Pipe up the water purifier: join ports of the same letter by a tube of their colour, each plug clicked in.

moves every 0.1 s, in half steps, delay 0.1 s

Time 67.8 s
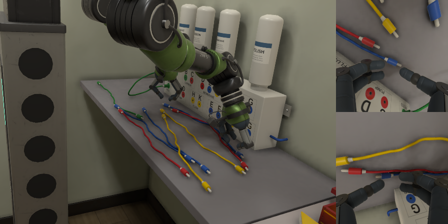C519 R557594471520593529456482588026t500478629i512520630m488521630e488506406 L506594571511599512406507533026t500522629i512479631m488479631e448506515

R499496502497548505500 L502496496497470497500
R500496500497548505500 L502496496499470497500
R502496501499548506500 L502494496499470497500
R502496501499548506500 L502494496499472497500
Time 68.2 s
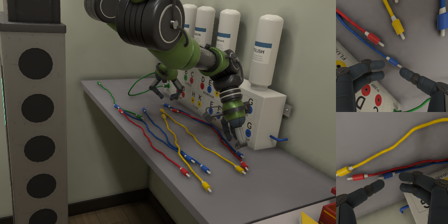C519 R557593471524594522483482597026t500478629i512520630m488521630e492507411 L506594571511599513402509515026t500522629i512479631m488479631e450506516

R502496501499548506500 L502494496499472497500
R500496500499548506500 L502494496499470497500
R500496500501546507500 L502494496500470496500
R500496500501546507500 L502496496500470496500
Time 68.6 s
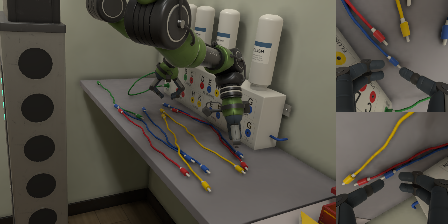C519 R558593471526595515511482598026t500478629i512520630m488521630e495507415 L507593570510598514401510499026t500522629i512479631m488479631e452506517

R502496501501548507500 L502496496498470495500
R501496498501548507500 L502496496499470493500
R503496499502548505500 L502496496500470491500
R503496499502548505500 L502494496502472490500
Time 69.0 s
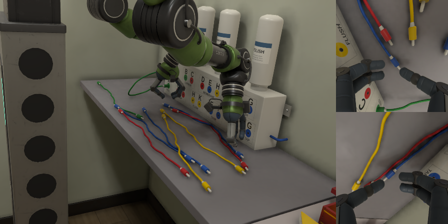C519 R558592472526596509534482592026t500478629i512520630m488521630e498506419 L507593570511598515402513484026t500522629i512479631m488479631e452506517

R502496501502548505500 L500494496502472490500
R502496501502548505500 L500494496502470492500
R501498498504548506500 L500496496501470494500
R500496500505548504500 L503496497500470496500
